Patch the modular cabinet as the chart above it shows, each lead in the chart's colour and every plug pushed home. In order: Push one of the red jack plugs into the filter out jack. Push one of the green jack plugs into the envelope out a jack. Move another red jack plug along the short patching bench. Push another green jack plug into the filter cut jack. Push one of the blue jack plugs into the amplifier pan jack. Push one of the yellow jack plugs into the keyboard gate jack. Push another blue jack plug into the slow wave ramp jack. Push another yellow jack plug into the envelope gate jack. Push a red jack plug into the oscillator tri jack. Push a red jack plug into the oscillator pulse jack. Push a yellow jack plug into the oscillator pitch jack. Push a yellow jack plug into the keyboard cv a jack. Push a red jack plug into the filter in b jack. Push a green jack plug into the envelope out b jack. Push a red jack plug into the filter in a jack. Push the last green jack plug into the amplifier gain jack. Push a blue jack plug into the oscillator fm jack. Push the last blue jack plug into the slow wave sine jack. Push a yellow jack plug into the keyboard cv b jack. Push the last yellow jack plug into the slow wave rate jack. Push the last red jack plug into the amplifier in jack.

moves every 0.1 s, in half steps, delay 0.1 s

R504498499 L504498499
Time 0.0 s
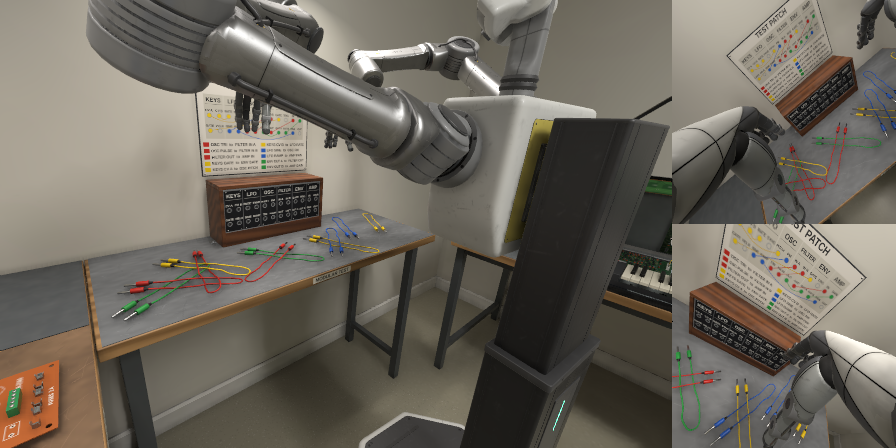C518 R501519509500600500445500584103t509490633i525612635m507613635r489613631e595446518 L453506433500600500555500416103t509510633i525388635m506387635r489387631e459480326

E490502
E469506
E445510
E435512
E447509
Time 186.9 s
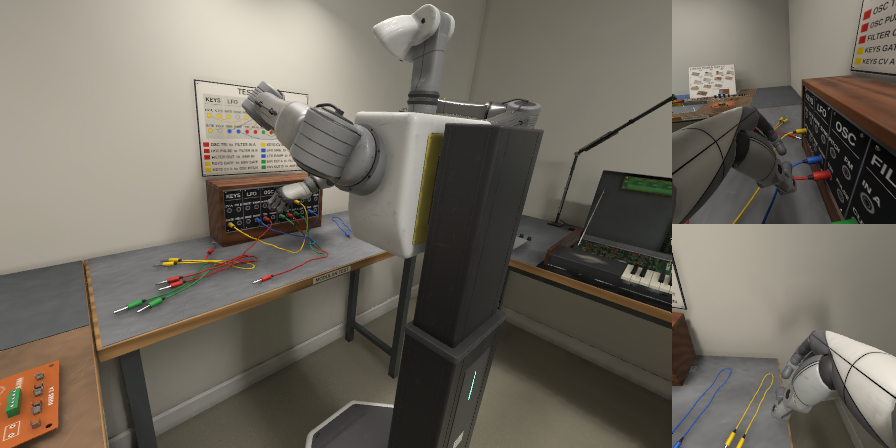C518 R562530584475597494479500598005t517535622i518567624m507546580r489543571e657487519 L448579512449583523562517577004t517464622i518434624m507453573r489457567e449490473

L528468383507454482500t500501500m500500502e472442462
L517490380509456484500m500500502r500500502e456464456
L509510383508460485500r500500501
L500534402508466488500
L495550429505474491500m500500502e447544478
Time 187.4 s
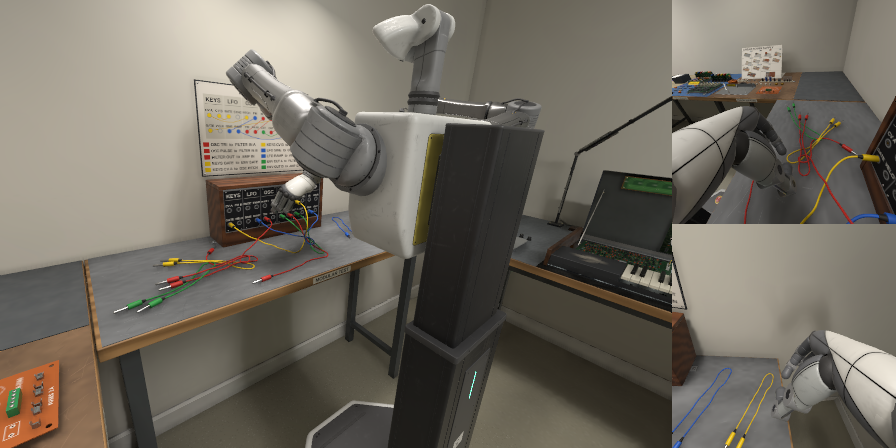C518 R562530584475597494479500598005t517535622i518567624m507546580r489543571e656487519 L454573483453587513533504594005t517465622i518434624m507453578r489457571e440476463

L494552458502484494500e463552491
L496542480
L497528492
L498514496
hold
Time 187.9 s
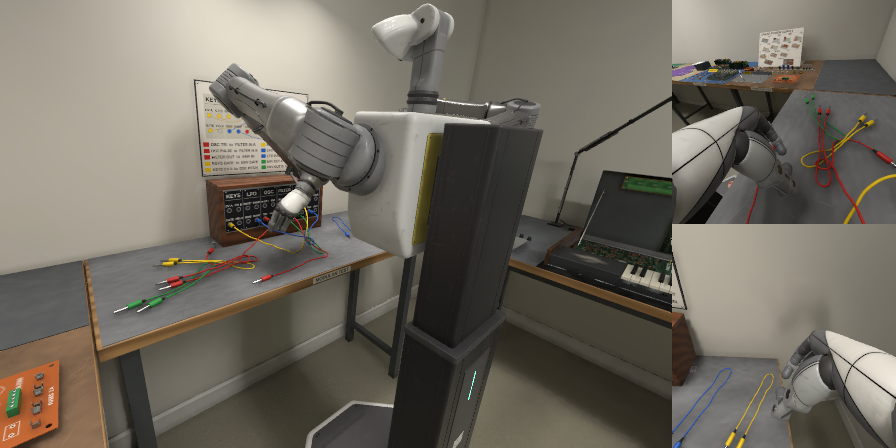C518 R562531584475597494479500598005t517535622i518567624m507546580r489543571e657487519 L453584473455589509521500598005t517465622i518434624m507453580r489457571e432485460

hold
hold
L495486493500496500500
L489472488500494500500
L471466475502490501500
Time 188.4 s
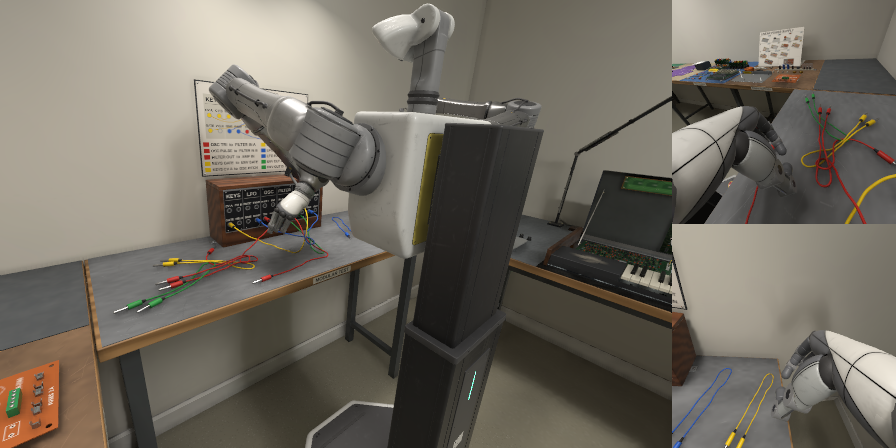C518 R562530584475597494479500598005t517535622i518567624m507546580r489543571e656487519 L453584473455589509520500598005t517465622i518434624m507453580r489457571e432485460

L452468461500484503500
L430476444500474503500
L413486432500466503500
L404500427499460504500
L403512426499456504500
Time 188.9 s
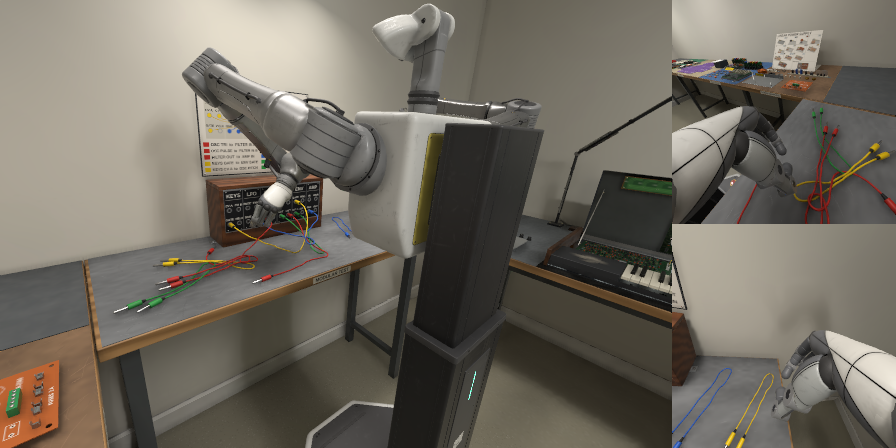C518 R562530584475597494479500598005t517535622i518567624m507546580r489543571e656487519 L438578462453588501502500600005t517465622i518434624m507453580r489457571e420480445

L404522427498454506500e451516423
L407530430499456507500e458522429
L410542432498458506500
L416552438499462504500e459558432
L431558448499468504500e465564446
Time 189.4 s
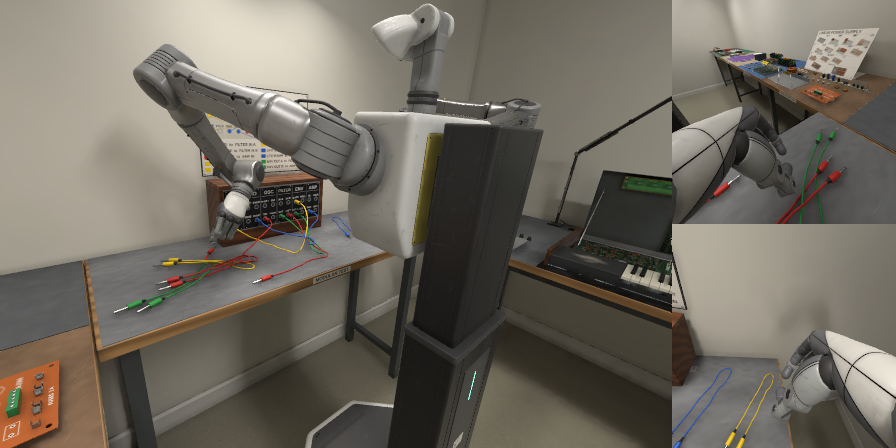C518 R562530584475597494479500598005t517535622i518567624m507546580r489543571e657487519 L413584444453586481463500593005t517465622i518434624m507453580r489457571e407485424

L448560460500476503500e478552467
L467550474500486503500e489540491
L483538486500492503500e494530500
L495524493
L498512496500498500500
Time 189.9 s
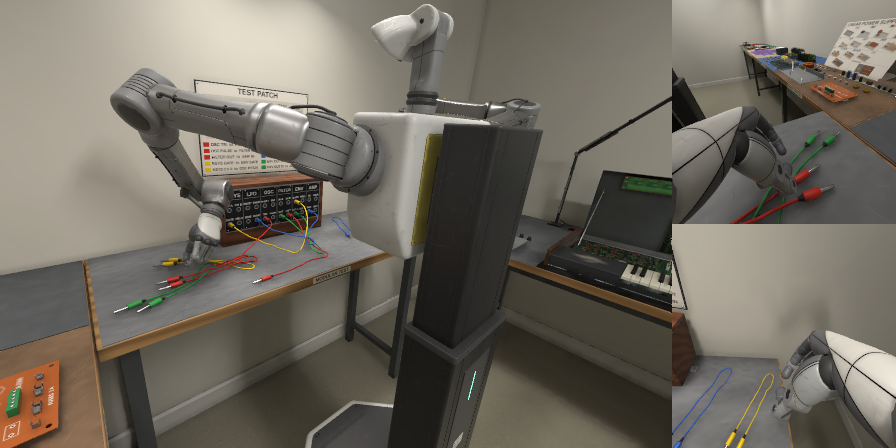C518 R561530584475597494479500598005t517535622i518567624m507546580r489543571e657487519 L401598434456585471445500583005t517465622i518434624m507453580r489457571e401497416

L500506497
hold
hold
hold
L487502502498500499500
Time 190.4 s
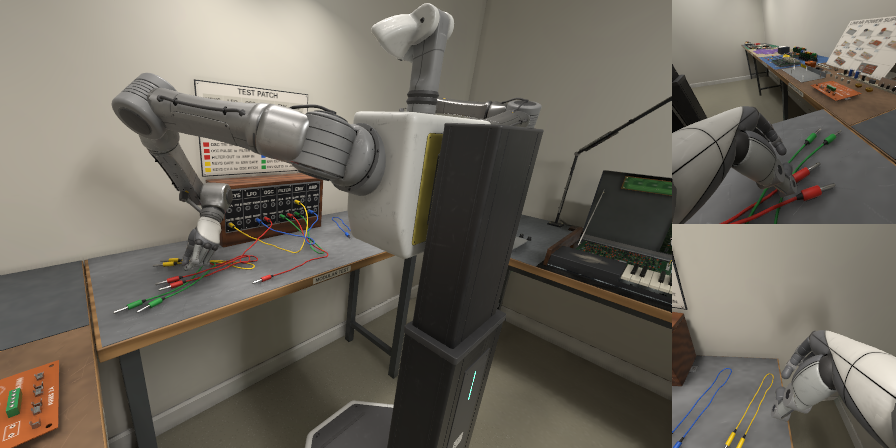C518 R562530584475597494479500598005t517535622i518567624m507546580r489543571e657487519 L401600434456585470444500583005t517465622i518434624m507453580r489457571e401498416

L474508509497500497500
L461520514493502496500
L457532516488504495500
L463542512488504495500
L474544509493502496500
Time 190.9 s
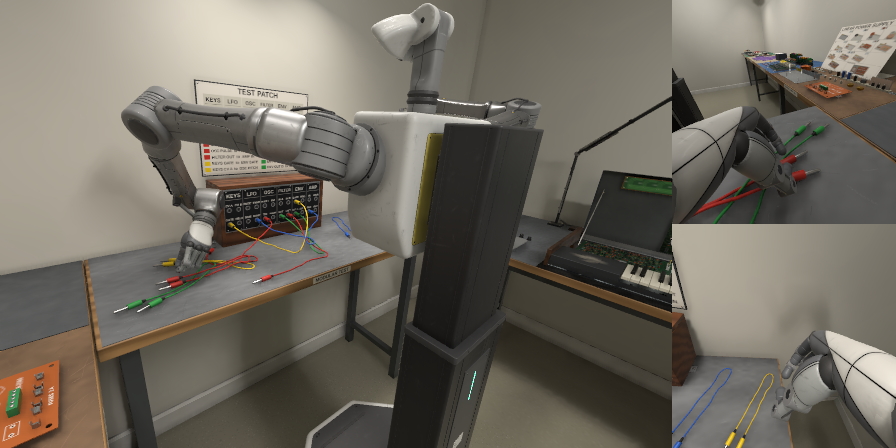C518 R562530584475597495479500598005t517535622i518567624m507546580r489543571e657487519 L393605437459584465445508583005t517465622i518434624m507453580r489457571e402504421

L486536504
L496524499499502502500
L501512498
L501504498
L497500500
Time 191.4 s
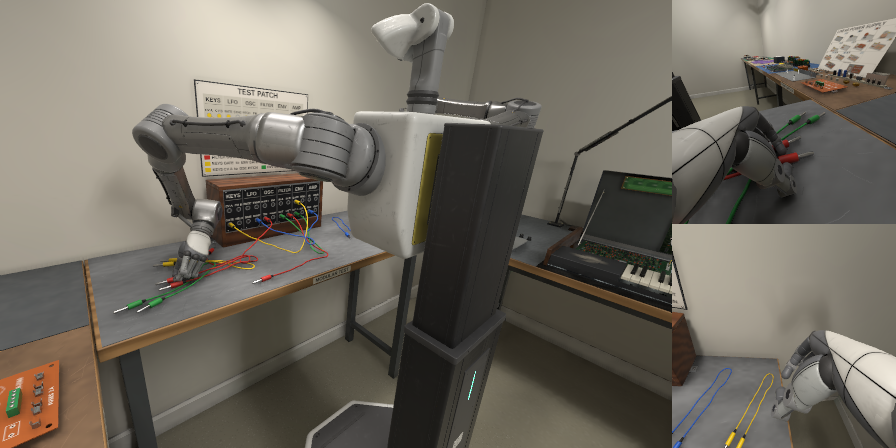C518 R562530584475597495479500598005t517535622i518567624m507546580r489543571e657487519 L390612438459583463446511583005t517465622i518434624m507453580r489457571e403512425

L496500502501502498500
L496502505501504498500
L496502505502508501500
L495500506507510504500
L495500506513510506500
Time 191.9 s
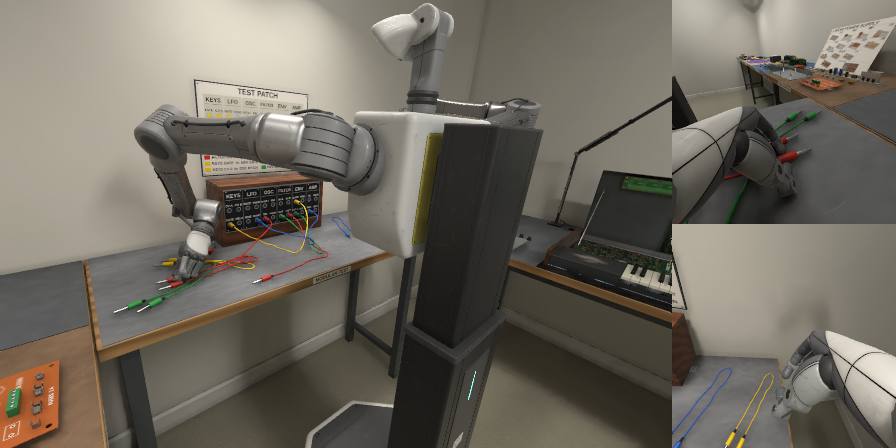C518 R562530584475597494479500598005t517535622i518567624m507546580r489543571e657487519 L389612440458584465449510586005t517465622i518434624m507453580r489457571e403512426

L493500508513510509500
L493502508510510506500
L493500508506508502500e497508492
L495500503503506500500e497510492
Le498508496
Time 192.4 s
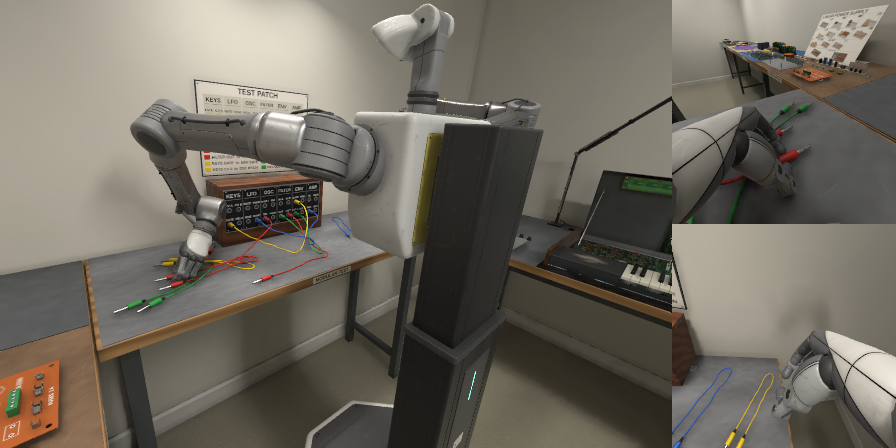C518 R562531584475597494479500598005t517535622i518567624m507546580r489543571e657487519 L387613443452584476456500590005t517465622i518434624m507453580r489457571e403510425

hold
hold
L501498498
L501498498500496500500t500499500i500502500
L500500500500480500500t501495500i501505500
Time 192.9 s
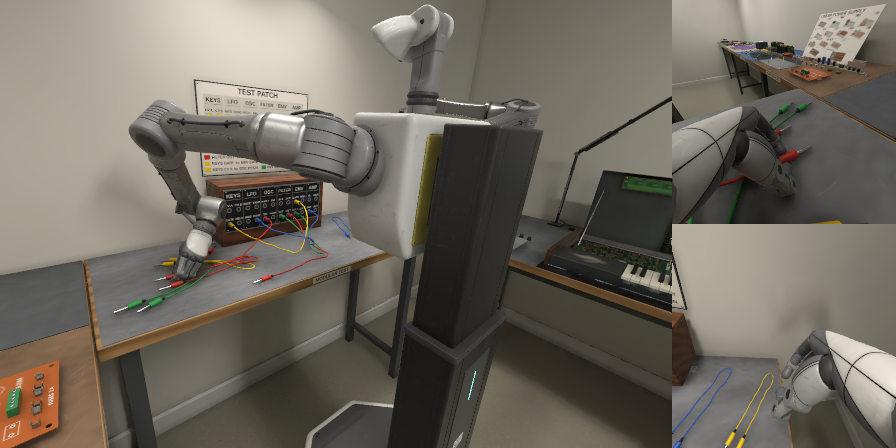C518 R562530584475597494479500598005t517535622i518567624m507546580r489543571e657488519 L387613443451584477457500590005t517465622i518434624m507453580r489457571e402510424

L498502499500464500500
L498500499500470500500t501495500i500501500
Lt501491497i502510495m500500499r500500499
L500496497t502481492i504520488m500500496r500500497
L501488496t503474486i506528481
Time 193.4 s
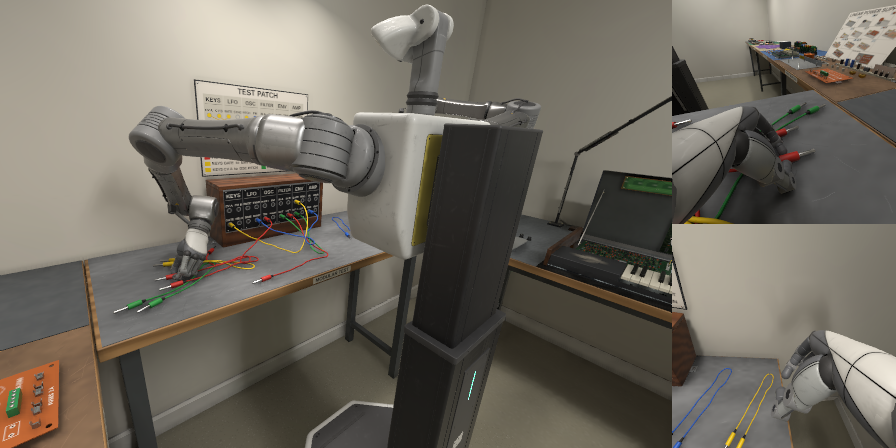C518 R561530584475597494479500598005t517535622i518567624m507546580r489543571e657488519 L387613443457584468441500581000t518461622i519436624m507453580r489457571e402514423

L501476498t503474487i506525483m500500496r500500497
L501462498t503473487i506526484m500500497r500500497
L506444500t503473487m500500497r500500497
L513426503t503473487m500500497r500500497
L526410512t503473486m500500497r500499497
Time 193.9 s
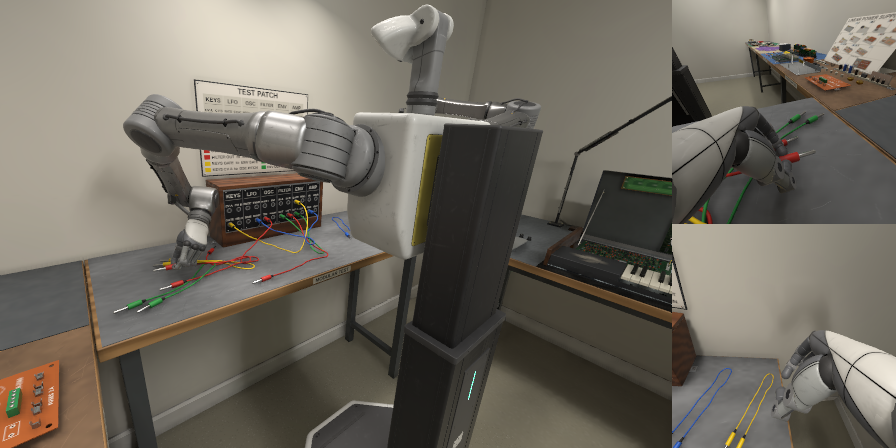C518 R561530584475597494479500598005t517535622i518567624m507546580r489543571e657488519 L388603443456584468441500581000t518461622i519439623m507453574r489457566e402508421

L538400517t503472486m500500497r500499497
L553402525500506500500t503472486m500500497r500499497
L562410530500514500500t503472486m500500497
L572420536500526500500t503472486m500499498r500499498
L579428540498536499500t503472486m500499498e528446543
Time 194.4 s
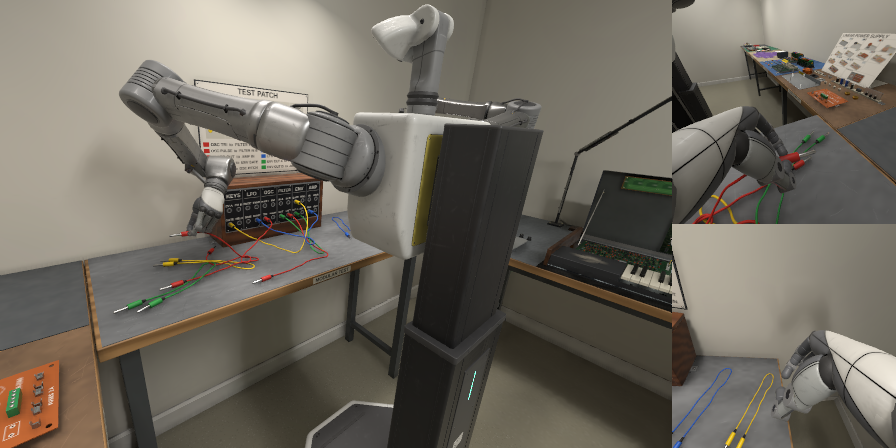C518 R562530584475597494479500598005t517535622i518567624m507546580r489543571e657488519 L400579450454584473447499585000t518461622i519439623m507453569r489456562e403492420

L585438545498544499500t503472486m500499499r500498499
L587448547500548500500t503472486
L585460548500550500500t503472486
L581468550501552498500t503472486e553456567
L577476551501552498500t503472486e564450572
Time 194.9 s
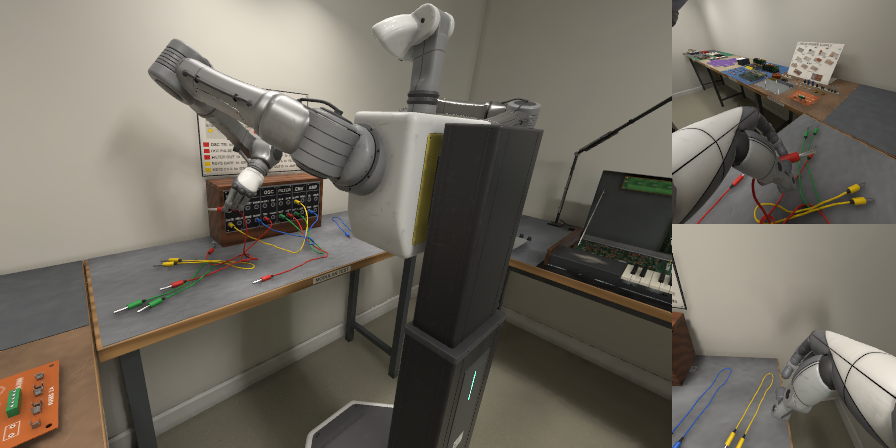C518 R562531584475597494479500598005t517535622i518567624m507546580r489543571e657487519 L422566463447584494487499599000t518461622i519439623m507452568r489453560e412480432

L576482553501552498500t503472486e563462568
L575490555501552498500t503472486e557480563
L570498556501552498500t503472486
L571506562501554498500t503472486
L568512568501554498500t503472486i505525484
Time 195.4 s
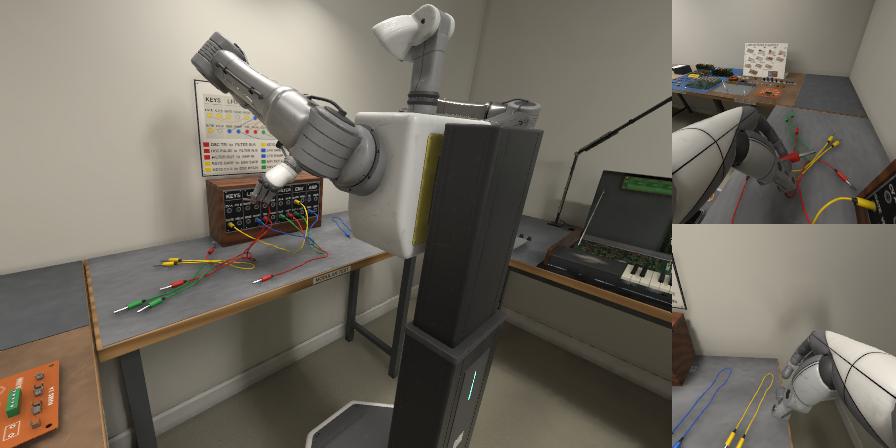C518 R562530584475597494479500598005t517535622i518567624m507546580r489543571e656487519 L442563479450585519534498594000t518461622i519439623m507452568r489453560e428471448

L563524574501552498500t503472486
L555536580503548497500t503472486
L541548584503544497500t503473486
L527558585501538498500t503473486
L508568582501524498500t503473486
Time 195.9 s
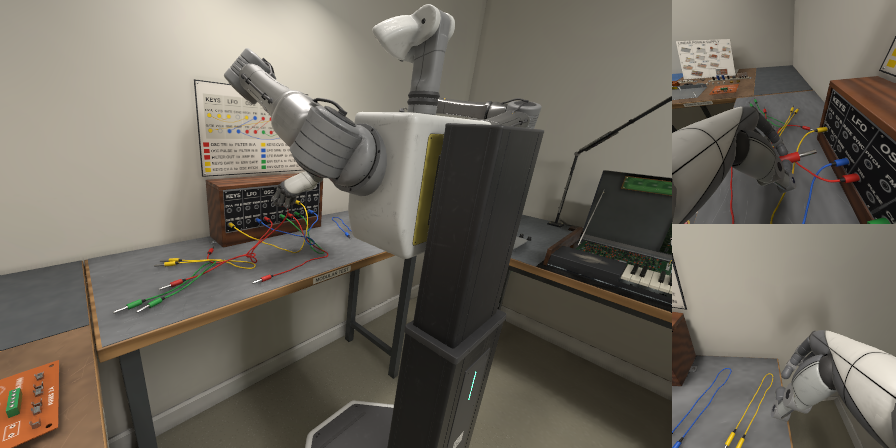C518 R562530584475597494479500598005t517535622i518567624m507546580r489543571e656487519 L457572501464585539570497571000t518461622i520439623m507452568r489453560e441476463

L494574577501512498500t503472486e527560539
L483570565t503472486e521558531
L478560550503502500500t503472486e510556522
L477544533t503473486
L479530521t504472486
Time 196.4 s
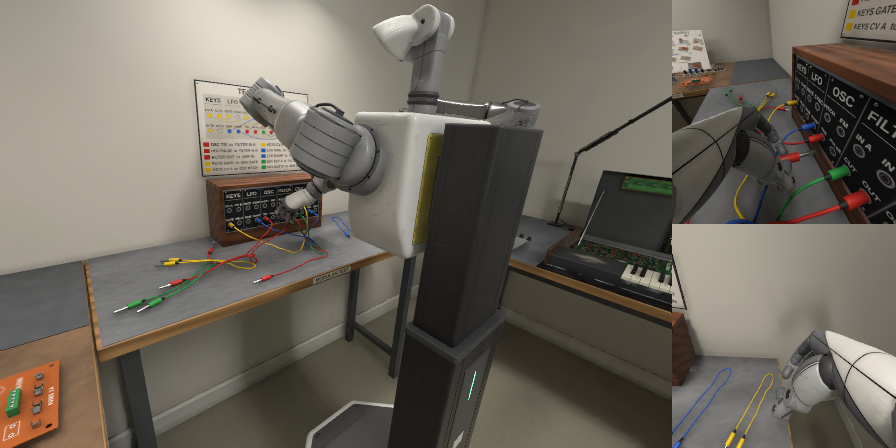C518 R562530584475597494479500598005t517535622i518567624m507546580r489543571e656487519 L455590519468585541576497564000t518461622i520439623m507452568r489453560e447490472

L485518511t504472486
L490508505t504472486
Lt504472486
L498500499t504472486
Lt504472486
Lt504472486
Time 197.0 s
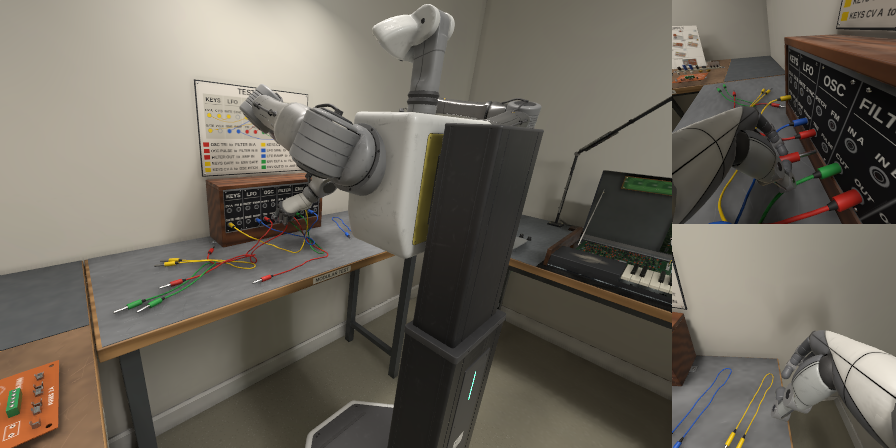C518 R562530584475597494479500598005t517535622i518567624m507546580r489543571e657487519 L453594522468585542576497564000t518461622i520439623m507452568r489453560e447495473

L498498496t504472486
L494498500500496500500t504472486
L490500505498494499500t504472486
L489500506498494499500t504472486
L488500508t504472485
L491498508t504472485
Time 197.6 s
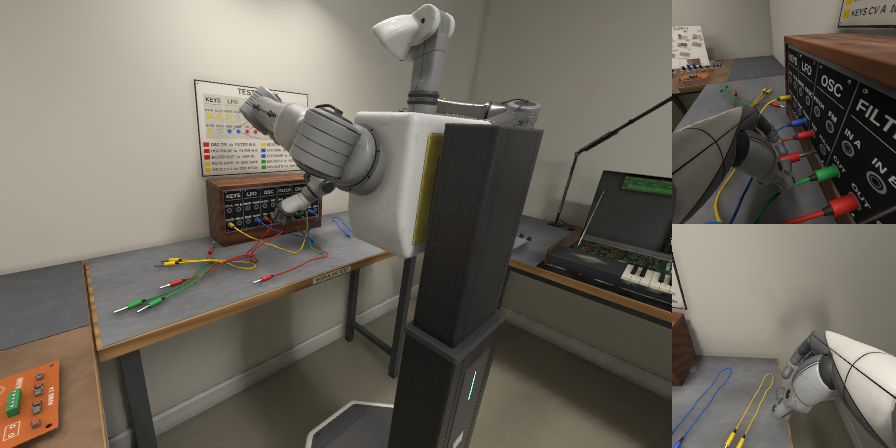C518 R562530584475597494479500598005t517535622i518567624m507546580r489543571e656487519 L451594523467586540574497567000t518460622i520439623m507452568r489453560e447496473

L491498508t504472485i505525484
L493498505t504472485
L495498503t504472485
Lt503472486i506526483
Lt503472486
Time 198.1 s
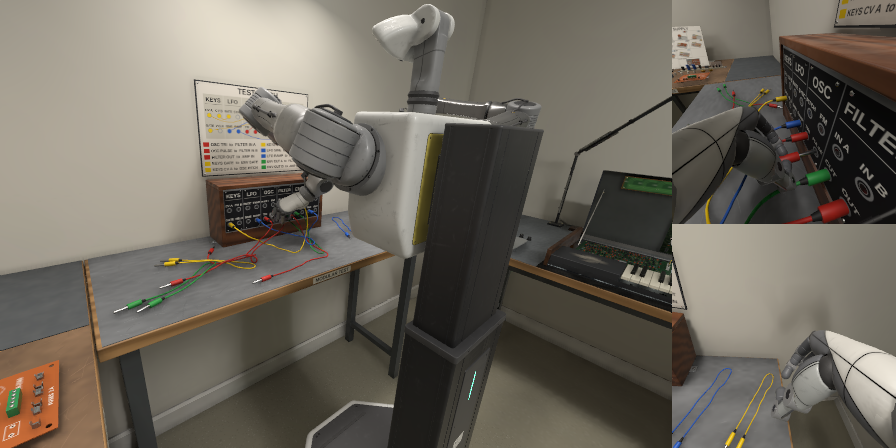C518 R562530584475597494479500598005t517535622i518567624m507546580r489543571e656487519 L449594525467586540574497567000t518461622i519439623m507452568r489453560e447496473

Lt503472486
Lt503472486
L498498499t504469483i507529479
L495498503t504466481i507530477
L489498509t504466481i507531477
L485498511t504466481
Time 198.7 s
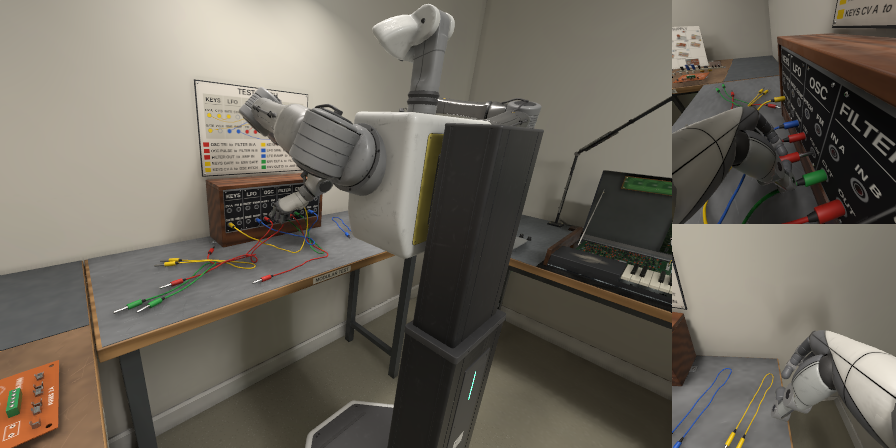C518 R562530584475597494479500598005t517535622i518567624m507546580r489543571e656487519 L448594527467586540574497567000t518460622i519439623m507452568r489453560e447496473

L485498511t504466480i507531476
L485498511t504466480
L488500511t504466480
L488500511t504466480
L486500509t504466480
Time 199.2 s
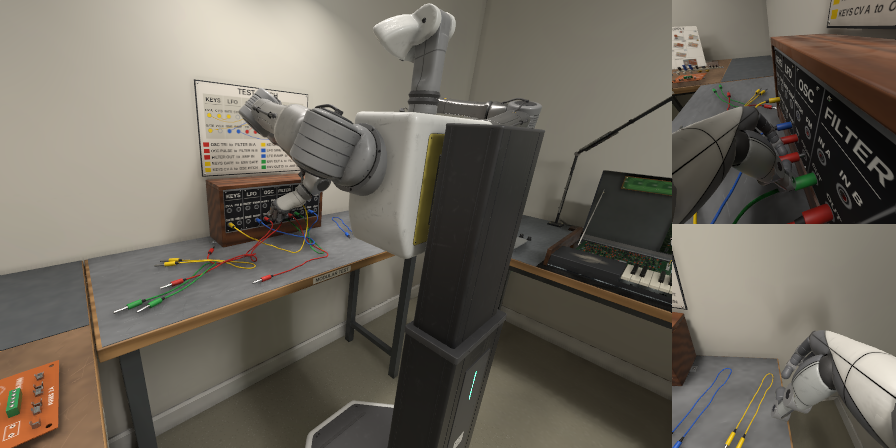C518 R562530584475597495479500598005t517535622i518567624m507546580r489543571e656487519 L446594529468586540574497567000t518460622i519439623m507452568r489453560e446497473

L488500508t504466480
Lt504466480
Lt504466480
Lt504466480
Lt504466481i507531477
L497498503t503474487i505524484m500500503r500501502
L503498500t501490496i502509495m500501506r500501506
